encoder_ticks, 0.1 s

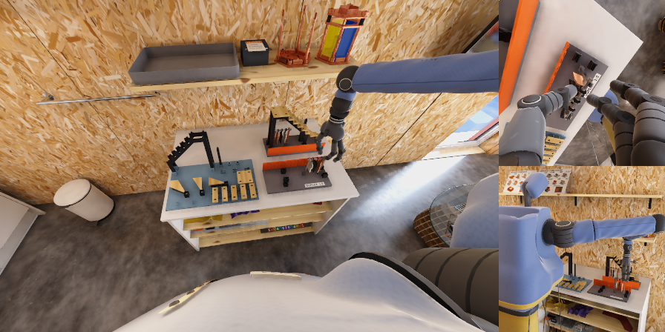R joints 104 59 -123 102 -74 8 -73, 670 -481 176, -14 1 -99, -90 -41 13, 37, tips 0 -20 177, 15 59 178, -15 19 178. Torso joints 791. Head -9 52. Camera 132 -20 840, 61 -9 -79, -15 -99 0
3234,2716,645,3212,1211,2143,1218,37,0,-20,177,15,59,178,-15,19,178,791,1951,2635

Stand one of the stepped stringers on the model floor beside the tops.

3246,2707,657,3225,1193,2154,1239,31,0,-20,177,15,47,178,-15,19,178,791,1952,2634
